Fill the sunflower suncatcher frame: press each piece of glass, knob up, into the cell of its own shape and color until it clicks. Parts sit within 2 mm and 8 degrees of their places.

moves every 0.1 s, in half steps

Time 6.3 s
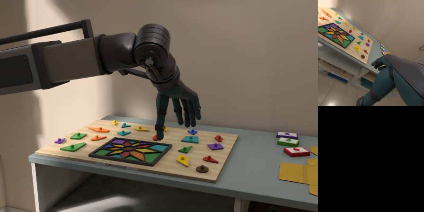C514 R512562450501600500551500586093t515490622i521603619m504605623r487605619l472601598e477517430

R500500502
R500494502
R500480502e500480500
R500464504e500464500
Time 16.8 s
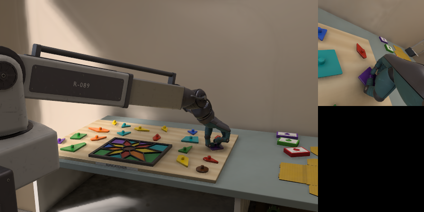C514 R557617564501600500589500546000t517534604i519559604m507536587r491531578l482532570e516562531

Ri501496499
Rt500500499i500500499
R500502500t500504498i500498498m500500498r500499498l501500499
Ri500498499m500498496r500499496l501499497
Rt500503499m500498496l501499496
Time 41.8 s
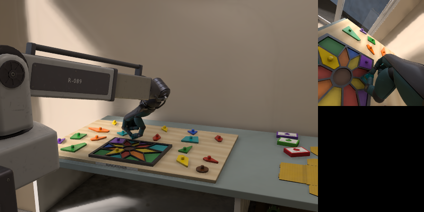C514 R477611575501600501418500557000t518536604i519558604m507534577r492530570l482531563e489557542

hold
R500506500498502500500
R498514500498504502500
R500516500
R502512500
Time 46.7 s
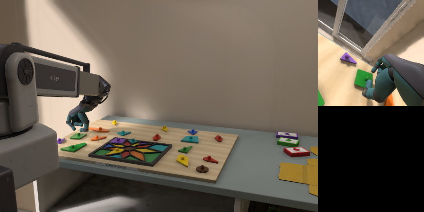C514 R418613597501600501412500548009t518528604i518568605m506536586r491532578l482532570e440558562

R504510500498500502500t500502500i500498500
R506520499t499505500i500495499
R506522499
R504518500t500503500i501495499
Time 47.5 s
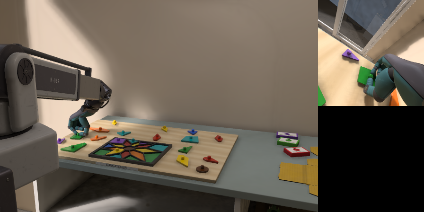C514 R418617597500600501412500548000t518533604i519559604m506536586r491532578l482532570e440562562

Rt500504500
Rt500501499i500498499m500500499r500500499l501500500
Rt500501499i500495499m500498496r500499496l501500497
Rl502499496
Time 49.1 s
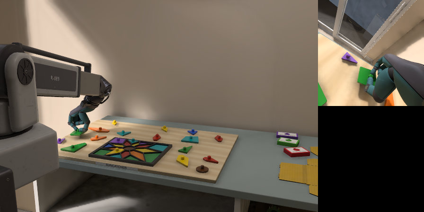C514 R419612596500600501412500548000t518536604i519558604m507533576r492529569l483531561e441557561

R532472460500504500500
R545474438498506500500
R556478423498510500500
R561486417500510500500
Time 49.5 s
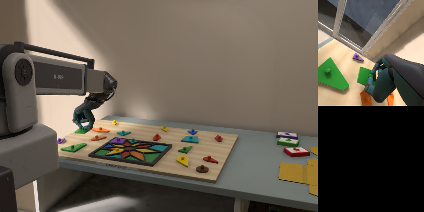C514 R428606583500600500415500553000t518536604i519558604m507533576r492529569l483531561e448552548

R564494412500510500500
R566500410498512500500
R566502410498512500500
R563504416498510498500
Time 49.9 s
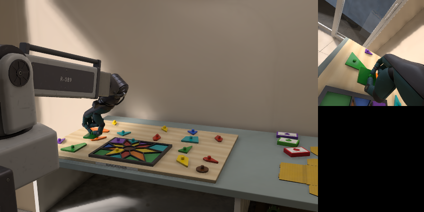C514 R442606564500600501420499560000t518536604i519558604m507533576r492529569l483531561e457551528

R556506427498508498500
R544508445500506498500
R532508460500504500500
R519510476498502500500
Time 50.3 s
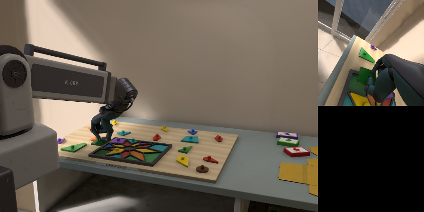C514 R451607551500600501423499564000t518536604i519558604m507533576r492529569l483531561e463552515

R511514489
R506516497
R504514500
R502510500
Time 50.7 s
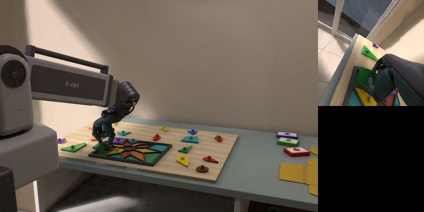C514 R452610550500600500423500564000t518536604i519558604m507533576r492529569l483531561e464554514

R502508500
hold
R502500502500502500500
hold
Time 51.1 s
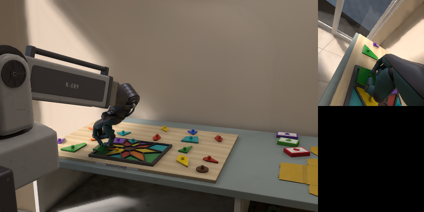C514 R453612550500600500423500564000t518536604i519558604m507533576r492529569l483531561e464555514

hold
R500506502
R500512502502502500500
R500514500
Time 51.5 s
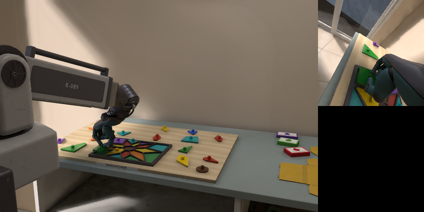C514 R452613550500600501424500565000t518536604i519558604m507533576r492529569l483531561e464556514

R502514500500500500500
R502512500
R502512502
R500514502
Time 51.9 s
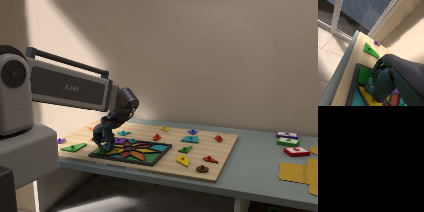C514 R452616550500600501424500565000t518536604i519558604m507533576r492529569l483531561e464558514

R500516500
R502518500
R502522500
R502522502
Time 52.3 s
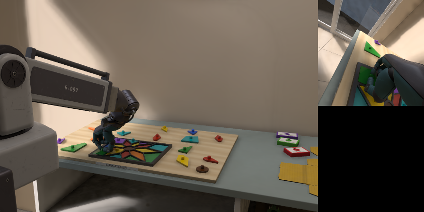C514 R452617550500600501424500565000t518536603i519558603m507533576r492529569l483531561e464559514

hold
R500520502
hold
R500518502
R500508502
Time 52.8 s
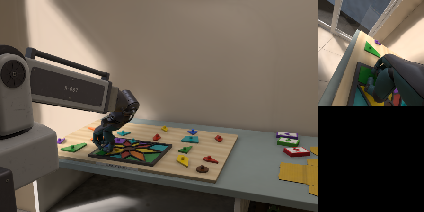C514 R452617550500600501424500565000t518536602i519558602m507533576r492529569l483531561e464560514

R500498502
R500490502
R500486500
hold
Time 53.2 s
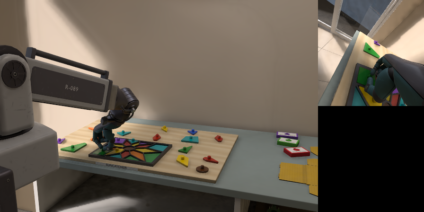C514 R452615550501600501424500565000t518536604i520556603m507533576r492529569l483531561e464558514

R502496502t500502498i500498499m500500499
R502500502t500505498i500497499
hold
R500498502t500503498i500498499
R500488502t500501499i500499499r500500499l500501500
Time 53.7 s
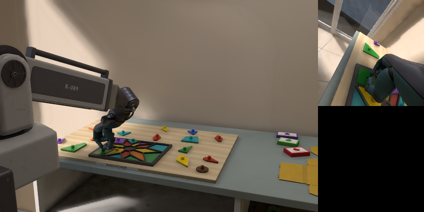C514 R452615550500600501424500565000t518536605i519555603m507533575r492529569l483531561e464557514

R498478502t500499499i500501500r500500499l499500500
R487474510500502500500t500496501i499505502m500501503r500500502l500500502
R472474519500504500500t500493501i499508502m500502507r500501503l500501504
R447476532500506500500t500491500i499510502m500502507r499502505l500501507
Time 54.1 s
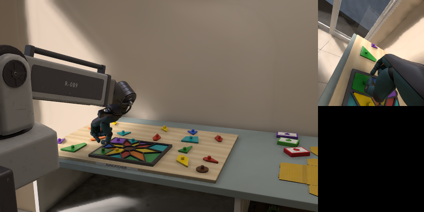C514 R449609552501600501425500566000t518534604i519559604m507534578r492530571l482531563e461553515

R429480544500508500500t500493501i499508501m500502507r499502504l500501506
R414488554500510500500t500497500r500501503
R404494559500510500500i499502500m500501503r500500502l500501504
R400500562502510502500m500501502l500501502
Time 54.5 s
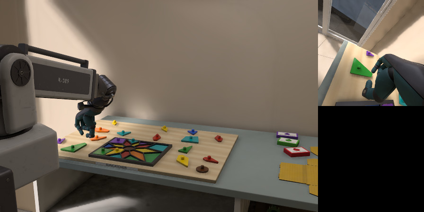C514 R431606563501600500429501571009t518527604i518567605m507536585r491531576l482532568e445550522

R402504560502512502500r500500502l500501502
R408506555502510502500r500500501
R417508550502508502500
R436510540500508502500l500500501
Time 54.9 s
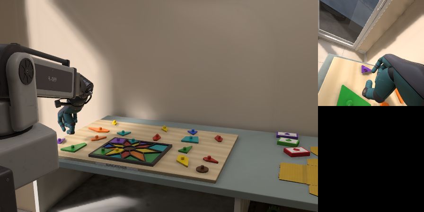C514 R411607575501600501435500576009t518528604i518567605m507536586r491531578l482532570e428551531

R455510529500506502500
R476514517
R489518507
R496518502
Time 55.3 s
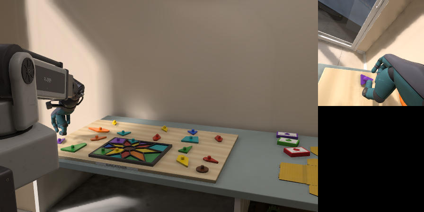C514 R404609579501600500437500577009t518528604i518567605m507536586r491531578l481532570e423554535

R500514502
R502512502
R504508500
R504504500
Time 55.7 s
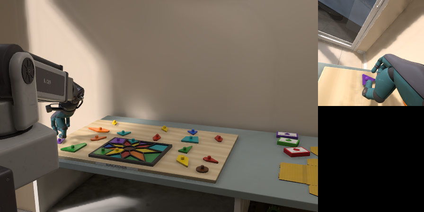C514 R403613579500600501437500577009t518528604i518567605m507536586r491531578l481532570e422556535

hold
hold
R502510502t500502500i500498500
R504520502t500505500i501495500
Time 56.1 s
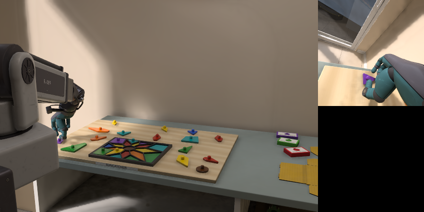C514 R403614579500600501437500577008t518528604i518566605m507536586r491531578l481532570e423557535

R504522500
R504518500t500504500i501495499
R504512500i501495499
Rt500502500i501495499
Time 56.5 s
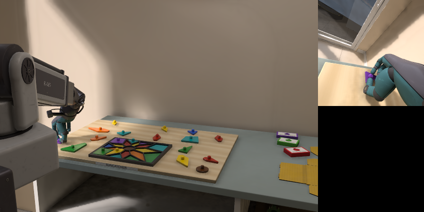C514 R404617579500600501437500577000t518533604i519561604m507536586r491531578l481532570e423560535

R502502500t500502500
Rt500503500i499500500
Rt500500499i500499499
Rt500501498i500497498m500499497r500499496l501500498
Rm500498496l502499496
Rt500502499m500498496r500499496
Rm500498496r500499496l501499496
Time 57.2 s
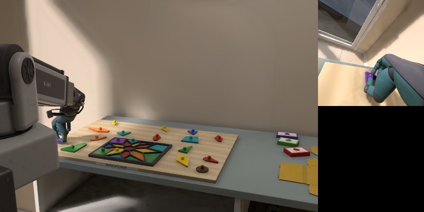C514 R404618579500600501437500577000t518535603i519558603m507535583r492531575l482532567e423560535

R502496500m500498496r500499496l501499496
R502490502m500499496r500499496
R502486502i501497499m500499496r500499496l501500498
R502486500
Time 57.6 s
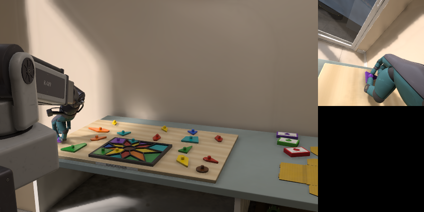C514 R404616579500600501437500577000t518535604i519558603m507533578r492529571l483530562e423559536

R502488500
R502492500m500500498r500500497l501500500
hold
hold
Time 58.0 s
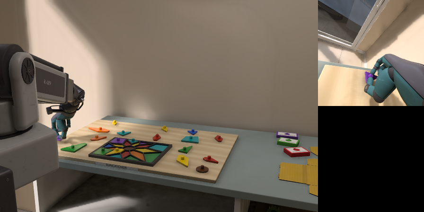C514 R404614579500600501437500577000t518535604i520558604m507533576r492529570l483530561e423558535

hold
R510488501500504500500
R518478500500508500500
R534474498500514500500
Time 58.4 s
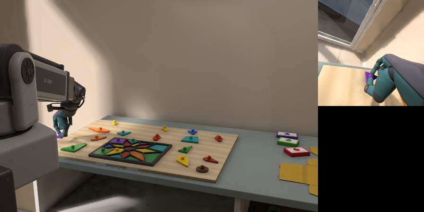C514 R405612579500600501439500579000t518535604i520558604m507533575r492529569l483530561e424556535

R552476496500522500500
R578474493500534500500
R598474491500542500500
R610482489500548500500
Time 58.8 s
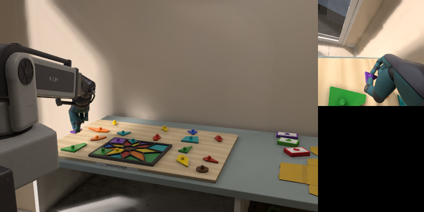C514 R424606577500600501463499593000t518535604i520558604m507533575r492529569l483530561e432551529

R614492491500550500500
R616496491500552498500
R618498491500552498500
R617500489500552498500
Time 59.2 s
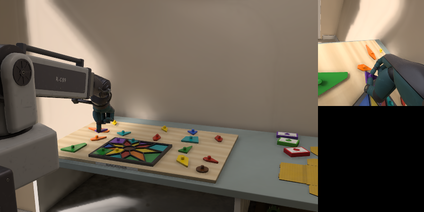C514 R448605575500600501500499600000t518535604i520558604m507533575r492529569l483530561e443550524

R617504489500552498500
R618506491500552498500
R616508491500550498500
R608508492500548498500
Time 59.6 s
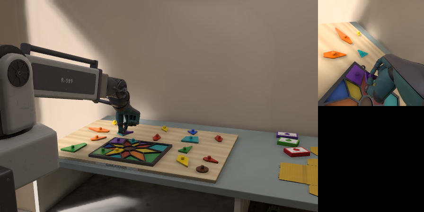C514 R470606573500600501533499595000t518535604i520558604m507533575r492529569l483530561e455551522

R596510491500544498500
R576508493498534498500
R554508496498524498500
R534510498500514498500
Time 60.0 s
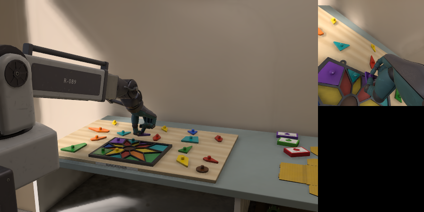C514 R487608571500600501557499582000t518535604i520558604m507533575r492529569l483530561e463552524

R518514500500508498500
R506516499
R502514500
R500510502
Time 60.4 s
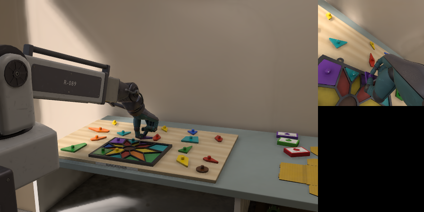C514 R488611571501600501559499581000t518535604i520558604m507533575r492529569l483530561e464555524

R502508502
hold
hold
hold
R500508500
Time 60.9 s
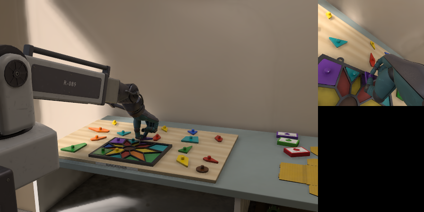C514 R488611571501600501559499581000t518535604i520558604m507533575r492529569l483530561e464555524

R500514498
R500516500
R500514500
R500512500
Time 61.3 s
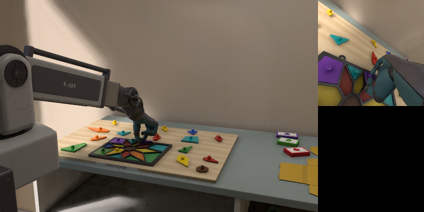C514 R488615571501600501559499581000t518535604i520558604m507533575r492529569l483530561e463558524

R502512500
R502514502
R502516500
R500520500
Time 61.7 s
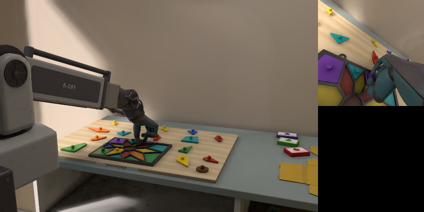C514 R488616571501600501559499581000t518535603i520558602m507533575r492529569l483530561e463560524

R500524500
R500524500
hold
hold
R502510502
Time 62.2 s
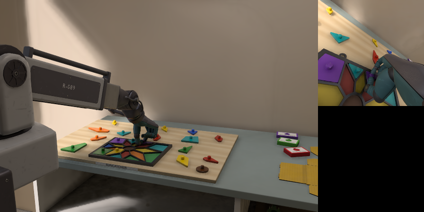C514 R488617571500600501559499581000t517536602i520559601m507533575r492529569l483530561e464560525

R502498500
R500492500
R500488500
R500488500
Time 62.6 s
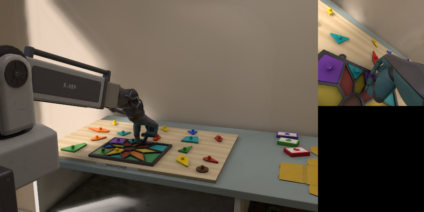C514 R488615571500600501559499581000t518535603i520558604m507533575r492529569l483530561e463559524

Rt500502499i500496498
Rt500502500i500497499
Rt500502500
R502500502
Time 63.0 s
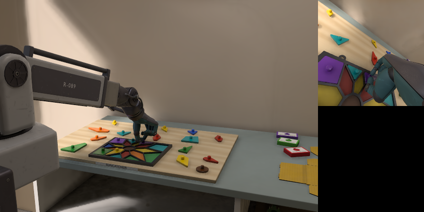C514 R488614571501600501559499581000t518537603i519556603m507533575r492529569l483530561e463558524

R502490502t500500499i500499499r500500499
R504478504t500499500i500501500r500500501l500500501
R515472510t500496500i499505501m500501503r500500503l500500502
R528474519t500493501i499508502m500500506
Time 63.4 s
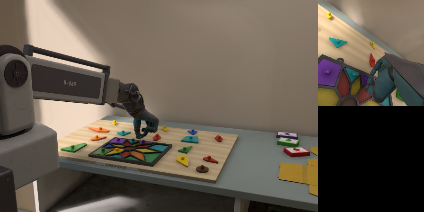C514 R489610572501600501558499581000t518536603i519557603m507533576r492529571l483530562e464555525

R548476535t500491502i498510502m500500506r499502505l500500502
R566480547t500494502m500501506r499502505l500500502
R579486555t500498500m500501503r499502505l499502507
R585494561m499501503
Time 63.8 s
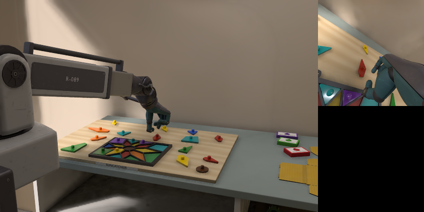C514 R502606581500600500558500581007t517528605i518567605m507534583r491531576l483531566e476552535

R590498562t500500499m499501502
R590500564m500501502l500501502
R588502562m500501502
R586506563m500502502
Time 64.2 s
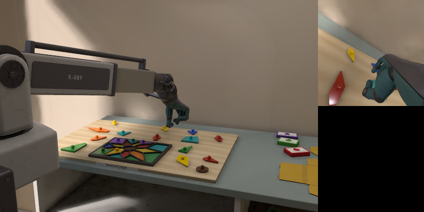C514 R521606595500600500558500581008t518528604i518567605m507535585r491532578l482532570e494552549

R581508557l500500501
R572508550
R555508540
R540510530
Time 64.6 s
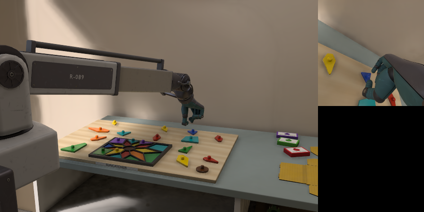C514 R535607605500600500558500581009t518528604i518567605m506536587r491532578l482532570e508554560

R526514515
R513518507
R504518502
R500514500
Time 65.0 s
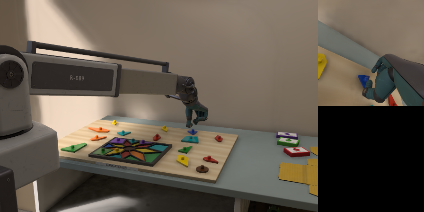C514 R539610608500600500559499581009t518528604i518567605m506536587r491532578l482532570e511557563

R500510500
R502508500
hold
hold
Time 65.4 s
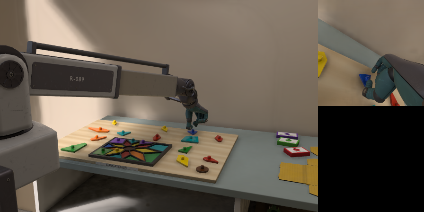C514 R539612608501600501559499581009t518528604i518567605m506536587r491532578l482532570e511559563

R500500500
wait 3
R500508500t500503500i500497500
R498518500t500505500i501495499
R498522500
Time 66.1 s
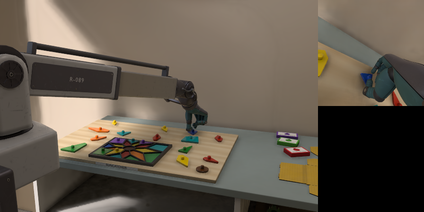C514 R539615608501600501559499581004t518531604i518564605m506536587r491532578l482532570e511560563

R500520500i501495499
R502512500t500502500i500496499
Ri500496500
Rt500502500i500496500
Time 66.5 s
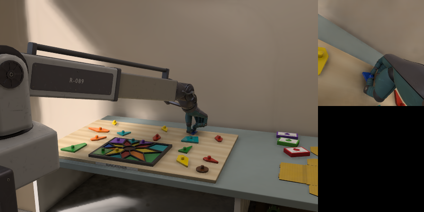C514 R539617608501600501559499581000t518534604i519559604m506536587r491532578l482532570e511563563

R500502500t500498500i501496499
Rt500501499i500499499
Rt500503498i500498498m500499496r500499496l501500497
Ri500499499m500498496l502499496
Rt500503499i500498499m500498496r501499496
R502498500m500498496r500499496l501499496
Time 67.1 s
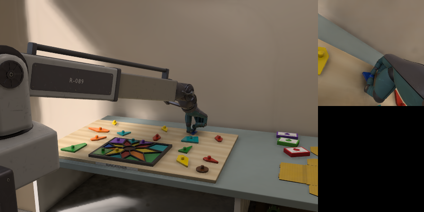C514 R539617608501600501559499581000t518535603i519558603m506535583r491531575l483531566e511563563

R502496500m500498496r500499496
R502490500i501496499m500499496r500499496l501500497
R500486500t500500499i500497499m500499497r500499496
R500486500m500500498
